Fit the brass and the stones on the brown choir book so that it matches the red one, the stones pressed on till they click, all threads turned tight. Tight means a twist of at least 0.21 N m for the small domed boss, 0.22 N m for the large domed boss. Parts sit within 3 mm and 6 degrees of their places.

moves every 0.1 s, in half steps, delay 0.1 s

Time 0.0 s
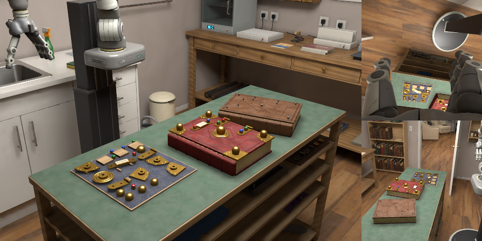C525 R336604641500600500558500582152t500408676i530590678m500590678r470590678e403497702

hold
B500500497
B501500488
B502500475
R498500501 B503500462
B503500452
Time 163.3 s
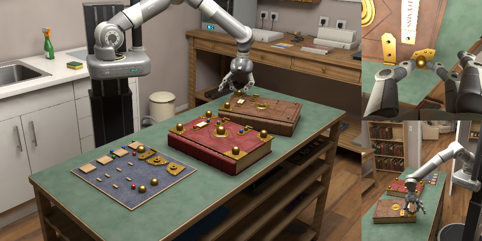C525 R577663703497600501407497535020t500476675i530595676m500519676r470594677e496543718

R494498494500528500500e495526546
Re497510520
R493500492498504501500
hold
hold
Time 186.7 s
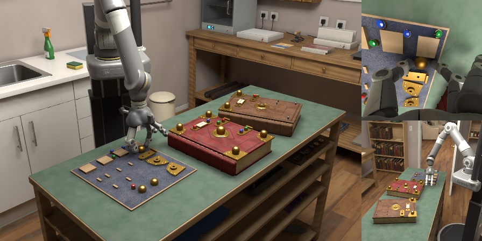C525 R459680583500600500560500580039t500468676i530625657m500530678r470624657e428523619

Rt500501500m500499500
Rt500504499i500499501m500495499r500498502
Rt500510497i500495504m500485495r500496504
Rt500516494i500492507m500476491r500493506
R500498500t500516494i500492506m500477491r500492506
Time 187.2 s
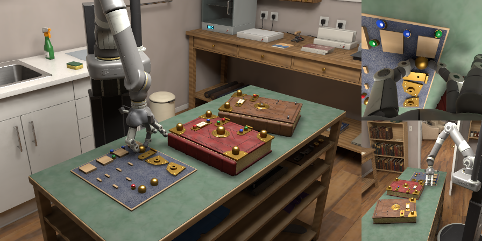C525 R459680583500600500560500580029t500472676i530622659m500525677r470622659e428523619

R500488500t500517494i500492506m500476491r500492506
R500476500i500492506r500492506
R503462501i500492505r500492505
R506448504i500492505r500492505
R516434509i500492505r500492505
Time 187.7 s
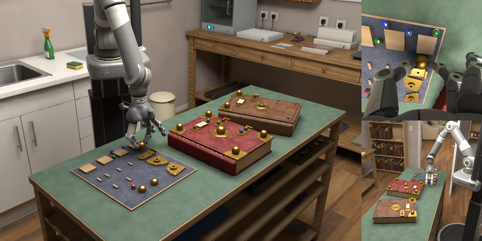C525 R459673583500600500560500580028t500473675i530609669m500525677r470609668e427520621

R530428519502498499500i500492505r500492505
R551432530i500492504r500492505
R567442540500496500500i500495502r500492504
R581458547500496500500i500497501
R589472553501496502500i500496502
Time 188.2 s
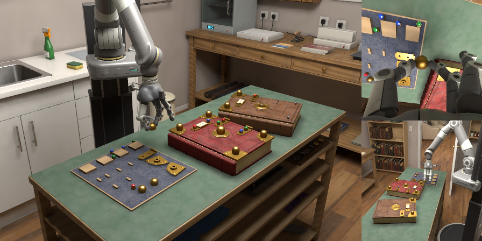C525 R472656591501600499558500581028t500473675i530598675m500525677r470598675e427510633

R591484552501494502500r500498501e550498520
R591490552502494499500e548502517
R592492554501494497500
R589492553499494498500
R589492553500494500500
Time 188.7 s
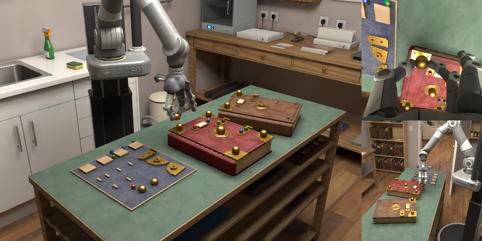C525 R497652606500600500554500584028t500473675i530595677m500525677r470595676e439510639

R592492554500494500500
R592492554
R590492555501496497500
R590492555501494497500
R589492553500494500500
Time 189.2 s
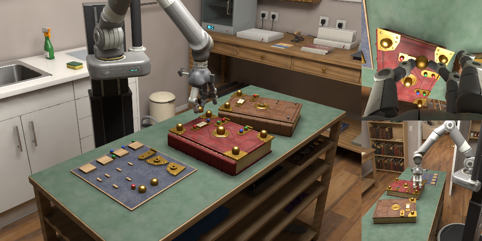C525 R523651620500600500550500586028t500473675i530595677m500525677r470595676e453513642

R589492553500494500500
R591492552499494498500
R592490554499494498500
R590490555499494498500
R590492555501494497500
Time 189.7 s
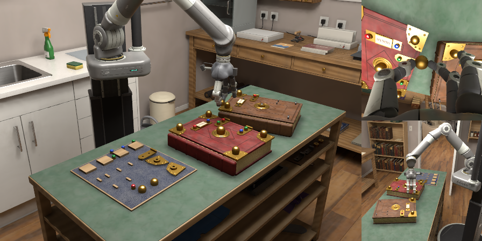C525 R548648635500600500545500589028t500473675i530595677m500525677r470595676e467520646

R589492553502494499500
R591492552500494500500
R592492554499496498500
R590492555499496498500
R589494553499494498500
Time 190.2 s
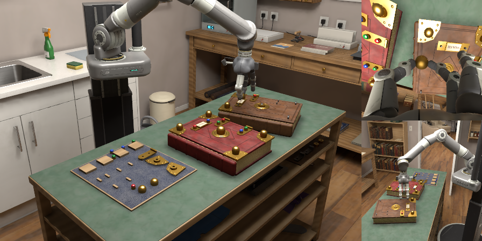C525 R573646650500600500541500591028t500473675i530595677m500525677r470595676e483531652

R591502552499494498500
R588512551499496498500
R576528545499496498500
R560540536499496498500
R535542519
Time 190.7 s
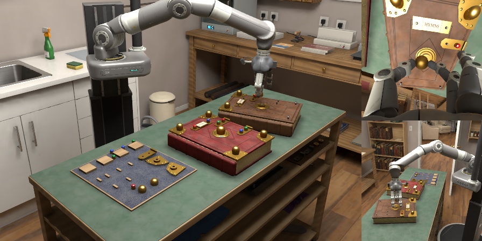C525 R596651664500600500537500593028t500473675i530595677m500525677r470595676e500550662

R515536507501498497500
R504520501
hold
hold
hold
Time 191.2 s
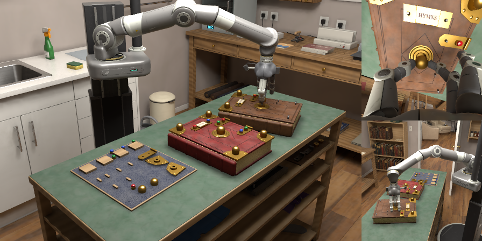C525 R600657665500600501536499593028t500473675i530595677m500525677r470595676e505559665

hold
hold
R497498499
hold
hold
hold
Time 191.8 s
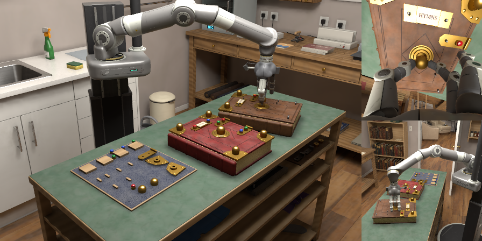C525 R599657665501600501536499593028t500473675i530595677m500525677r470595676e504558665

R498504501
R497510499
R497512499
R499510498
R500508500
R500506500498508501500
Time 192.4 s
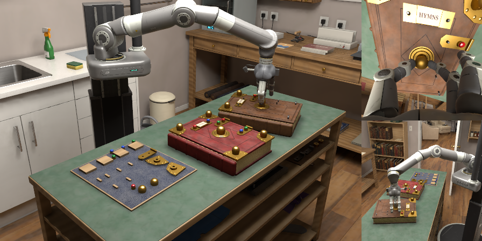C525 R599660665501600501536499593028t500473675i530595677m500525677r470595676e505560665

R500504500498542501500
R498500501500580500500
R498500501500598500500
R498500501500600500500
R498500501500600500500
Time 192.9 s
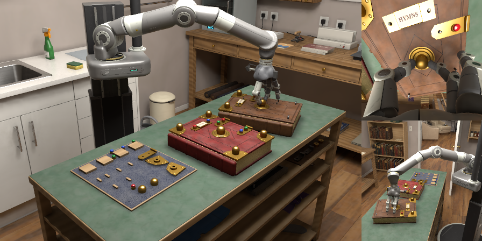C525 R599661665500600500577500564028t500474675i530595677m500525677r470595676e505560667

R498500501500600500500
R498500501500600500500
R498500501500600500500
R498500501500600500500
R498500501500602500500
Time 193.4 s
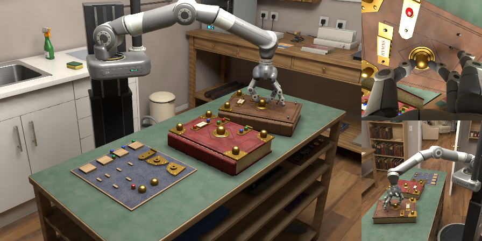C525 R599661665500600500597500474028t500474675i530595677m500525677r470595676e506559672

R498500501500604500500
R498500501500604500500
R500500500500604500500
R500500500500606500500
R500500500500606500500
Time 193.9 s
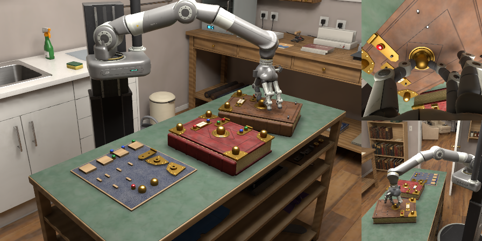C525 R599661665500600500532500405028t500474675i530595677m500525677r470595676e507559676

R500500500500604500500
R500500500500604500500
R500500500500604500500
R500500500500604500500
R500500500500604500500
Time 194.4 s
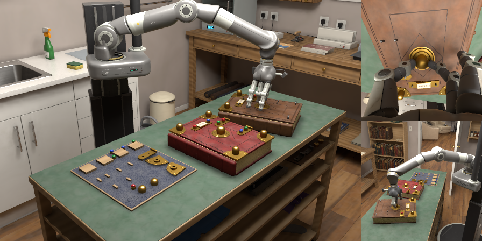C525 R599661665499600500437500423028t500474675i530595677m500525677r470595676e508560682

R500500500500578500500
R500500500500534500500
hold
hold
Rt500511497m500482494
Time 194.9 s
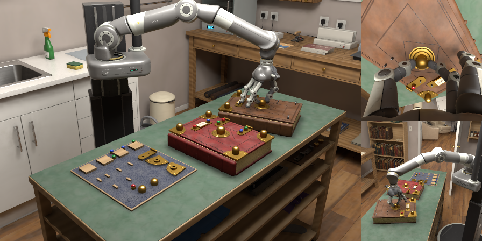C525 R599661665499600501406500467028t500474675i530595677m500525677r470595676e508560684

Rt500503499m500495498
Rt500499500m500501500
Rt500498500m500502500
Rt500497500m500503500
Rt500495500i500502499m500504500r500502499
Rt500494500i500516491m500504500r500515492
Ri500519489r500519489
R498500501500490500500i500519488r500522486
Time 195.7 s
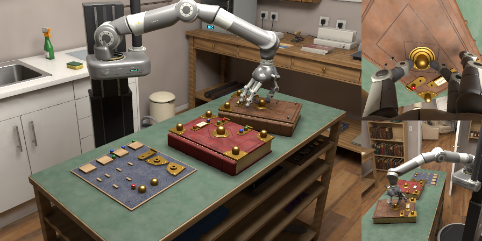C525 R600661665499600501406500467040t500467675i530603672m500531678r470603672e508560684

R498500501499452498500i500515489r500516489
R498500501499412498500t500499501i500511491r500510492
R497500499500396500500i500508494r500505496
R497500499500394500500r500504496
R497500499500394500500m500501501
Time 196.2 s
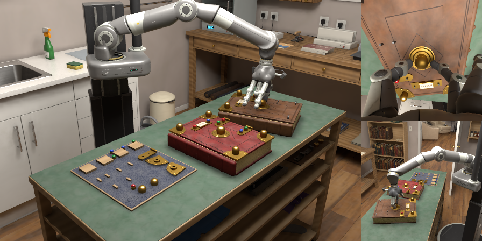C525 R599661665500600500446500416043t500465676i530624658m500532678r470622659e508559682

R497498499500396500500r500502498
R500500500502398499500
R499500498502398499500
R499500498502398499500
R500500500500400500500
